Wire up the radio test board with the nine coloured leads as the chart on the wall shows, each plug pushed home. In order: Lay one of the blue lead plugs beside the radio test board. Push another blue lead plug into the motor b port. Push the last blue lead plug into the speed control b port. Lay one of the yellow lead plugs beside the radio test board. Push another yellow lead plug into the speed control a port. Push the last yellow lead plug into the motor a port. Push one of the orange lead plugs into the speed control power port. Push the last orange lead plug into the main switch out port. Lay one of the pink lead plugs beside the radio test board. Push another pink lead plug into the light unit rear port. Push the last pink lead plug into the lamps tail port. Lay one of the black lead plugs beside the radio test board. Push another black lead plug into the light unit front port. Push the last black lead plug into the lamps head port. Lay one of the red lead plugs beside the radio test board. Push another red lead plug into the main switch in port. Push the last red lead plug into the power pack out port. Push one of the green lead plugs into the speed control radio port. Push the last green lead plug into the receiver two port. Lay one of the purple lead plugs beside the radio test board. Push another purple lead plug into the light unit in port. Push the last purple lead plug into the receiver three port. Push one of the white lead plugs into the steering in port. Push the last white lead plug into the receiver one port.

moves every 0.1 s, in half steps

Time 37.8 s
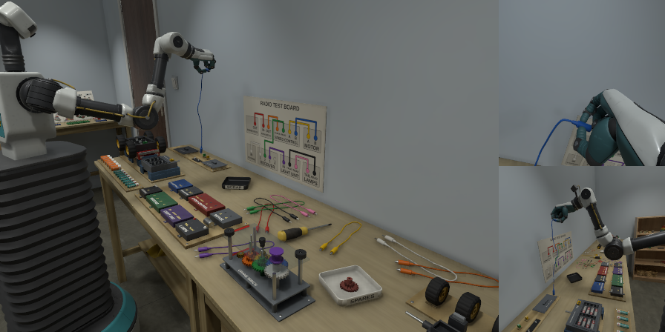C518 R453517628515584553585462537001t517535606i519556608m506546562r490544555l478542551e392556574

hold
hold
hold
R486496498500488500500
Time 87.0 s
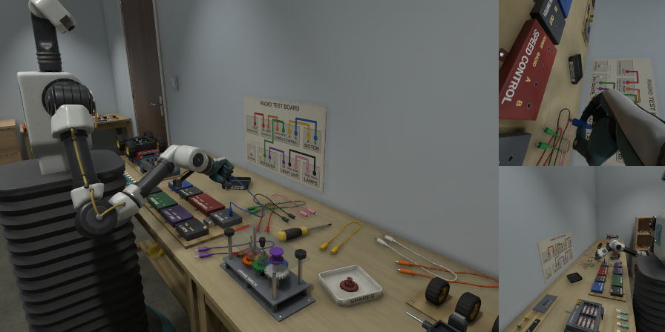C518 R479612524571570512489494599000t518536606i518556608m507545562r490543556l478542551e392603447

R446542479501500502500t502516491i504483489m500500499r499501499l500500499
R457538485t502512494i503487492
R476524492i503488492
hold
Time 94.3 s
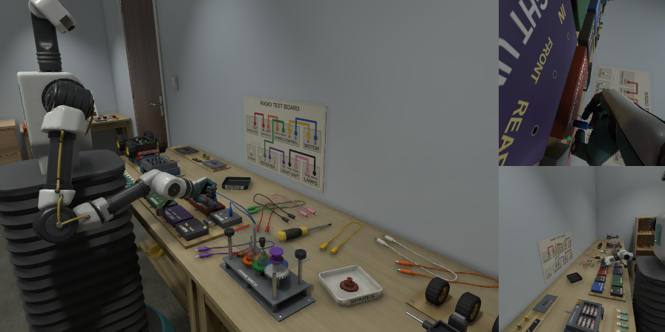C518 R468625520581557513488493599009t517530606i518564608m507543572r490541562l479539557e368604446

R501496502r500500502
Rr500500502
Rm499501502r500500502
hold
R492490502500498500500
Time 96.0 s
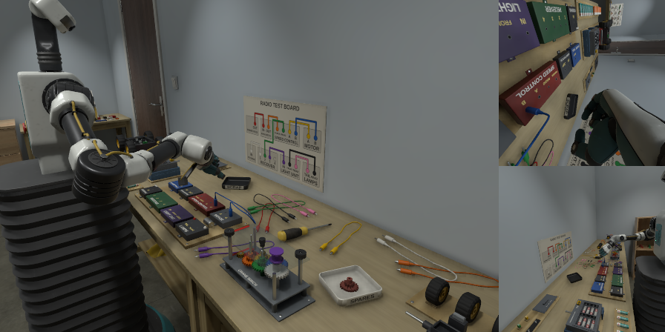C518 R471601525557567547437499577008t517530606i518564608m506543574r490540566l479539560e416562418

R547444506495484513500
R563438501491500522500
R568444494485524529500
R565458487481546534500
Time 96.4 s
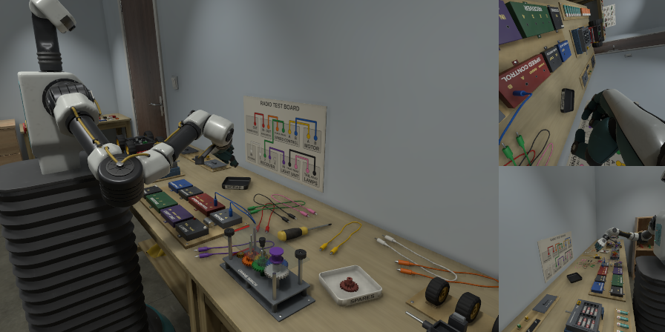C518 R483590524547579539441495581008t517530606i518564608m506543574r490540566l479539560e424568428

R558472481481560534500
R553478481482564531500
R550484478483566530500
R548486479485568529500
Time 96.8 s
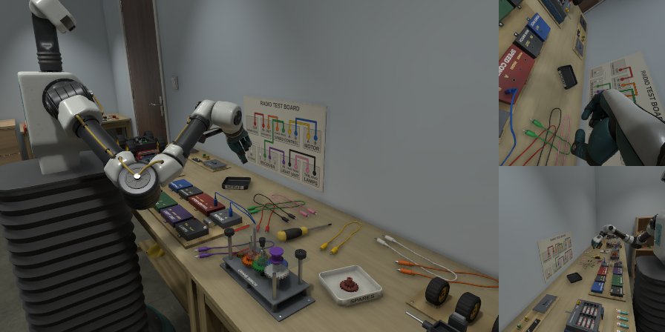C518 R494587518538592510482497598008t517530606i518564608m506543574r490540566l479539560e429577442

R545492478489570528500
R543492479490570525500
R541494478491570522500
R538494477491572522500
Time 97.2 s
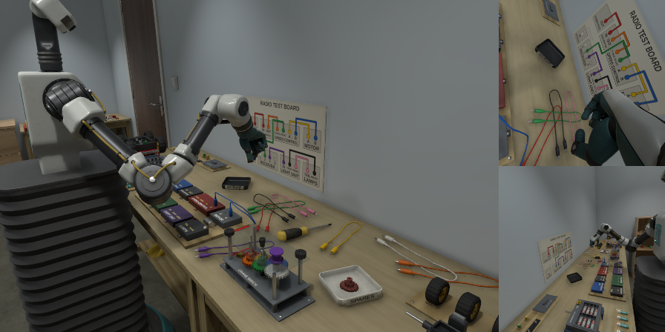C518 R502586513520597490529504596008t517530606i518564608m506543574r490540566l479539560e433583457

R538496477492574520500
R537496476493572517500
R537498476493572514500
R538498473494572512500
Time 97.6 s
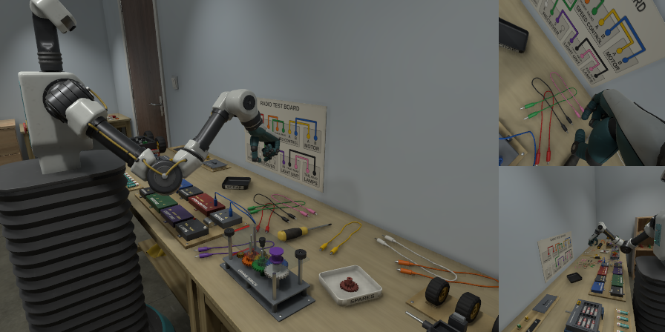C518 R509586508499598481570514570008t517530606i518564608m506543574r490540566l479539560e436583472

R538498473495574509500
R537498471495574504500
R537498471495574503500
R537498471496574500500
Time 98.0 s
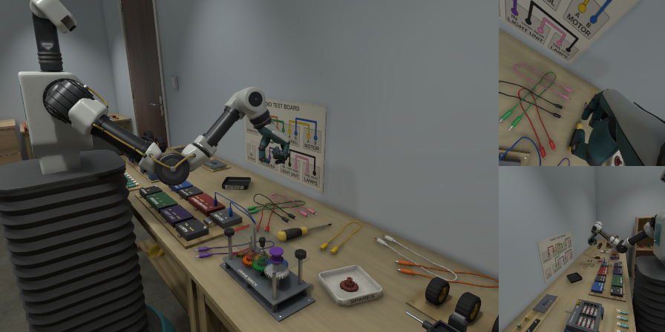C518 R517586503485597483594519526008t517530606i518564608m506543574r490540566l479539560e440580482

R537498471494574496500
R536498469494574492500
R536496469492574488500
R535496470493570486500
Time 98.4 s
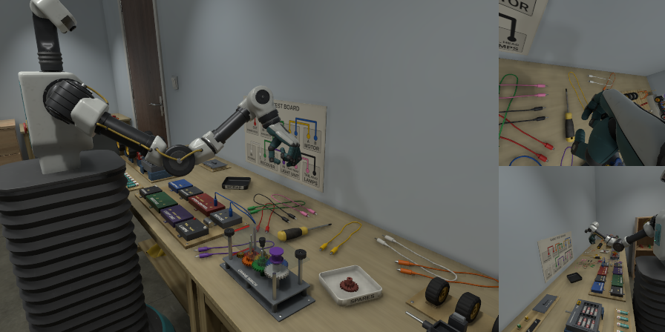C518 R524586497482598489596515476008t517530606i518564608m506543574r490540566l479539560e442576490

R531498472491566482500
R527498474491560482500
R522498481493550481500
R516496483495538485500
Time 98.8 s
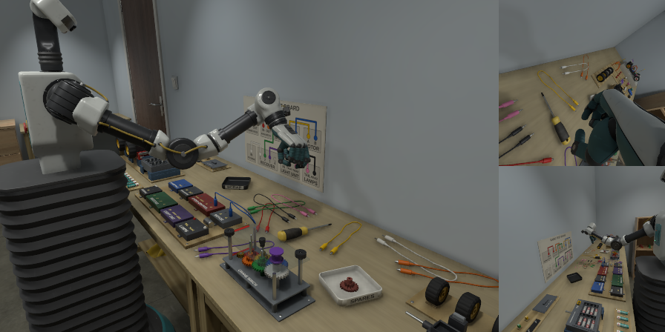C518 R530586493488599490582504443008t517530606i518564608m506543574r490540566l479539560e444571495

R507496492496522491500
hold
R498496501
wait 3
R496496500
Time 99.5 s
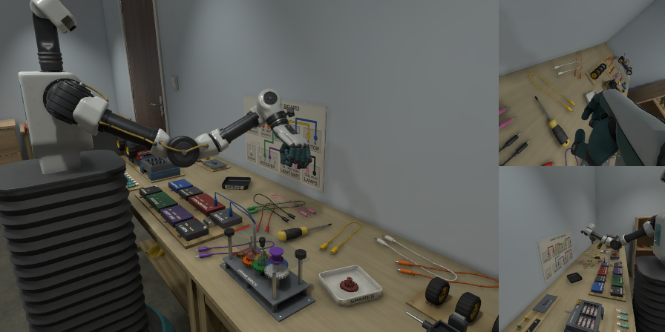C518 R532586492491599489576500436008t517530606i518564608m506543574r490540566l479539560e445570497

R493496499
hold
R495496498
hold
